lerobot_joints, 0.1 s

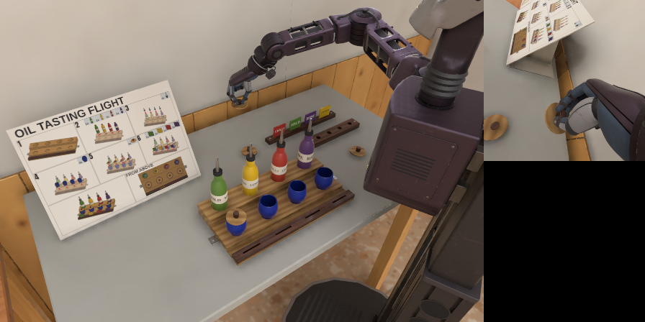R joints 103 49 -110 95 84 -43 22, 574 -162 158, 0 0 -100, 87 49 0, 6, tips 13 30 104, 20 48 105, 5 51 104, -8 35 47, -18 35 43. Torso joints 673. Base. Camera 62 672 766, 39 -64 -66, -86 -52 0
{"j1.pos": 102.8, "j2.pos": 48.9, "j3.pos": -110.2, "j4.pos": 95.4, "j5.pos": 84.0, "j6.pos": -43.4, "j7.pos": 21.8, "grip.pos": 8, "thumb_x.pos": 12.9, "thumb_y.pos": 30.0, "thumb_z.pos": 103.6, "index_x.pos": 19.7, "index_y.pos": 47.5, "index_z.pos": 104.6, "middle_x.pos": 4.7, "middle_y.pos": 50.6, "middle_z.pos": 104.4, "ring_x.pos": -8.3, "ring_y.pos": 35.2, "ring_z.pos": 46.9, "little_x.pos": -18.4, "little_y.pos": 35.0, "little_z.pos": 42.7, "t1.pos": 672.7, "forward.pos": 0.0, "left.pos": 0.0, "turn_left.pos": 0.0}

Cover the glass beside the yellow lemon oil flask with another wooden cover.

{"j1.pos": 109.2, "j2.pos": 51.5, "j3.pos": -110.0, "j4.pos": 106.1, "j5.pos": 83.8, "j6.pos": -48.5, "j7.pos": 27.8, "grip.pos": 0, "thumb_x.pos": 13.9, "thumb_y.pos": 42.8, "thumb_z.pos": 98.6, "index_x.pos": 18.6, "index_y.pos": 42.0, "index_z.pos": 102.7, "middle_x.pos": 4.7, "middle_y.pos": 43.6, "middle_z.pos": 101.4, "ring_x.pos": -9.1, "ring_y.pos": 35.9, "ring_z.pos": 47.1, "little_x.pos": -18.1, "little_y.pos": 35.1, "little_z.pos": 42.7, "t1.pos": 670.8, "forward.pos": 0.0, "left.pos": 0.0, "turn_left.pos": 0.0}
